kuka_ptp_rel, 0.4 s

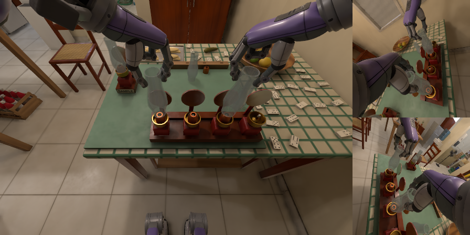R joints 130 71 -79 127 102 -68 4, 422 -164 287, 1 -1 -100, 58 81 0, 30, tips 15 22 124, 24 68 125, 6 66 125, -10 42 56. L joints 135 51 -85 128 93 -63 25, 421 52 286, 0 0 -100, -57 82 0, 31, tips 15 -22 124, 24 -68 125, 7 -67 125, -10 -43 56. Torso joints 374. Base. Head 0 56. Camera 175 0 481, 56 0 -83, 0 -100 0

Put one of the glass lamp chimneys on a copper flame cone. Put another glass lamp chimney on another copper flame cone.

R: PTP_REL {A1 -0.58, A2 0.25, A3 -0.22, A4 0.21, A5 -0.49, A6 0.49, A7 -0.19}
R: GRIP(15.4)
L: PTP_REL {A1 -0.36, A2 -0.05, A3 -0.19, A4 0.16, A5 -0.55, A6 0.15, A7 0.22}
L: GRIP(16.0)
